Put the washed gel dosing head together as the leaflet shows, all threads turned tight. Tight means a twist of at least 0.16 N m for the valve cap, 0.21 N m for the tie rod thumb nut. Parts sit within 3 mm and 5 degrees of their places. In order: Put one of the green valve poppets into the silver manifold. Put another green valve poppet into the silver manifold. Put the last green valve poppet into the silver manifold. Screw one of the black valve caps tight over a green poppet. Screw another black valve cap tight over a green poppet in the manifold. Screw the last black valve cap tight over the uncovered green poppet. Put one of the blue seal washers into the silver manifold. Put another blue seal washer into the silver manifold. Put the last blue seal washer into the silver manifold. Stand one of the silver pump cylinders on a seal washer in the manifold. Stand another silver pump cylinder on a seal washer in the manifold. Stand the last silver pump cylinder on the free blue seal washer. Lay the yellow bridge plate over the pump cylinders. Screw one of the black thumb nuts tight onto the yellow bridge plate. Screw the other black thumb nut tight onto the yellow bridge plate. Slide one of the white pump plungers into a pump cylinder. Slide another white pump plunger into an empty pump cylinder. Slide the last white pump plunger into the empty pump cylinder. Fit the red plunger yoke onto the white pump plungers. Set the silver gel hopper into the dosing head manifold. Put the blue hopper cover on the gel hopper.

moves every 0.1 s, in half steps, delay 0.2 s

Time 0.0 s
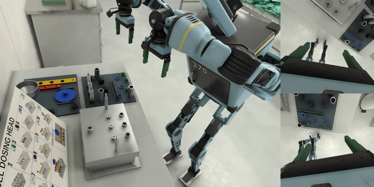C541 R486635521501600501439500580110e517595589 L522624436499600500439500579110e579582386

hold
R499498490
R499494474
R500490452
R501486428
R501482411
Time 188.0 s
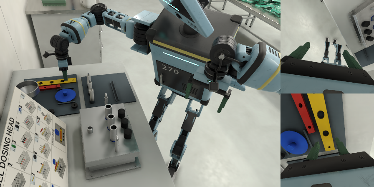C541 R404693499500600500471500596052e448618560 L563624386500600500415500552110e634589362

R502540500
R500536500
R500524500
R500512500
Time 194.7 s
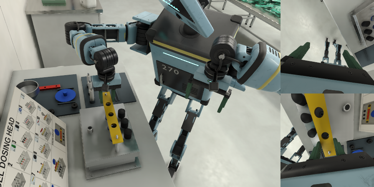C541 R474661420500600500404500471040e430614483 L563624386500600500415500552110e634589362

hold
hold
hold
hold
R504502501500502500500
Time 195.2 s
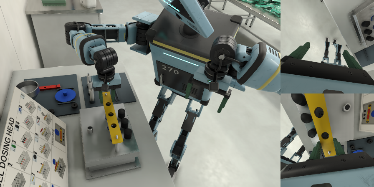C541 R474661420500600500404500471040e430614484 L563624386500600500415500552110e634589362

R508504501500504500500
R508504501
R506502501500502500500
R502502500500500500500
R498502500502498498500
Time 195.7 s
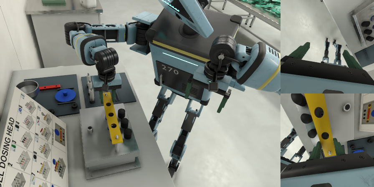C541 R474662420499600499404499472040e430614483 L563624386500600500415500552110e634589362

R492502499502494498500
R488500498502492500500
hold
R492502499
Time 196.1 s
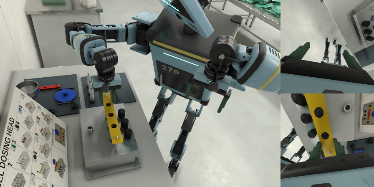C541 R474662420501600500405501470040e430615484 L563624386500600500415500552110e634589362

R496502501500500502500
R498502502
R500502502
R500500500502500502500
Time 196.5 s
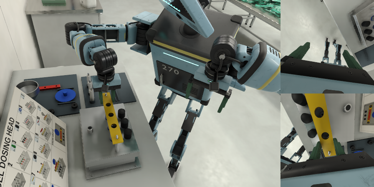C541 R474662420501600499404501470040e430615484 L563624386500600500415500552110e634589362

hold
hold
hold
R500502500502502500510
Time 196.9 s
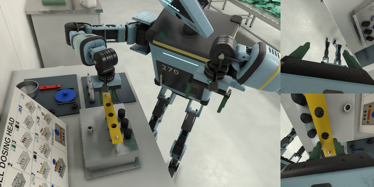C541 R474662420500600499404500470040e430615484 L563624386500600500415500552110e634589362

hold
hold
hold
R498488502
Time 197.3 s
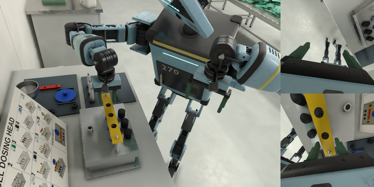C541 R474663420500600500404500471050e430615484 L563624386500600500415500552110e634589362

R496470501
R478458511500492500500
R452460530500478500500
R425470547500468500497
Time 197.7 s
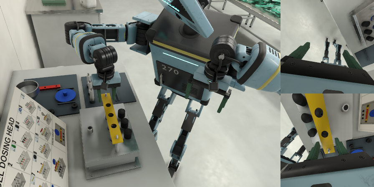C541 R470656422500600500406500467050e430613485 L563624385500600500415500552110e634589362

R411488553500464502500e489498585
R409506553500464502500e493504588
R409516553500462502500e497512588
R413530553500462502500e502518581
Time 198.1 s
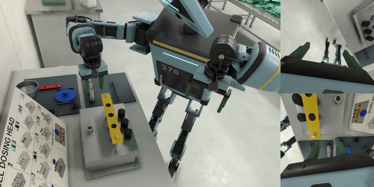C541 R454654431500600500416500447050e427613503 L563624386500600500415500552110e634589362

R417542550500462502500e507516573
R426558543502462502500
R437576534502462502500
R452592528500464500500
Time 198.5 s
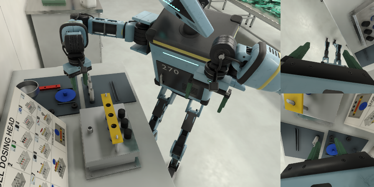C541 R437662442500600500434500425047e428616519 L563624386500600500415500552110e634588363

R465594518498470500500
R478594511500480502497
R487582506500490502500
R496560501
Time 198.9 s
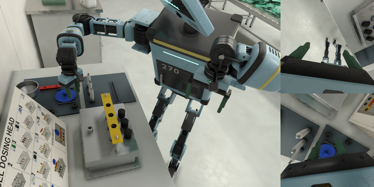C541 R428685447500600500453500412044e429621524 L563624386500600500415500552110e634588362

R500538500
R500522500
R500512500
R500506500
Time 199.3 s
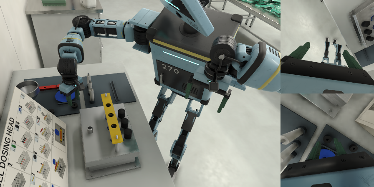C541 R428692447500600500453500412044e430624523 L563624386500600500415500552110e634588362

hold
hold
R500518500e498516498 Le496508499
R498534500
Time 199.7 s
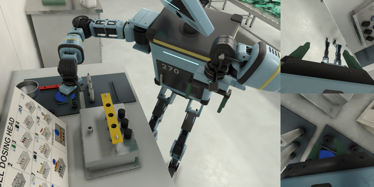C541 R428693447500600500453500412044e430624523 L563624386500600500415500552110e634588362

R498534500
R498520498
R502514500
R500504500
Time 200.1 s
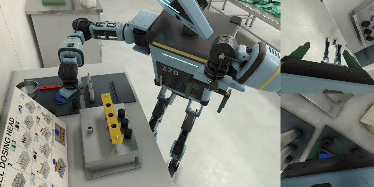C541 R428700447500600500453500412044e429627522 L563624386500600500415500552110e634589362

hold
R500500500500500500478
R500500500
hold
hold
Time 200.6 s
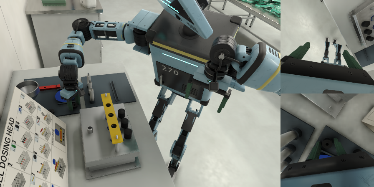C541 R428700447500600500453500412031e429627522 L563624386500600500415500552110e634589362

hold
hold
R502480498
R505456495
R514430484500490500500
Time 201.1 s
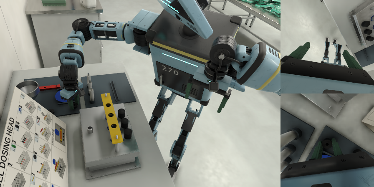C541 R428699447500600500453500412031e429627523 L563624386500600500415500552110e634590362

R528416469502480500500
R540414453500470500500
R548422440500464500500
R555434432500462500500e492486424
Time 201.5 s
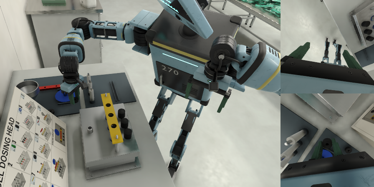C541 R433682440500600500465499406031e428624518 L563624386500600500415500552110e634589362

R558444429500462500500e495484417
R560450425500460500500
R562454423500460498500
R565458422500462500500
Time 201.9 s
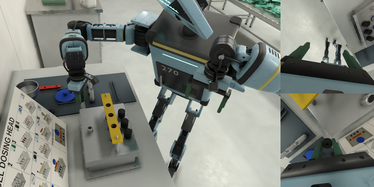C541 R445669425499600500494500400031e427621500 L563624386500600500415500552110e634590362

R565460422500462500500
R565460422500462500500
R565462420500462500500e532476407
R567462420500462500500
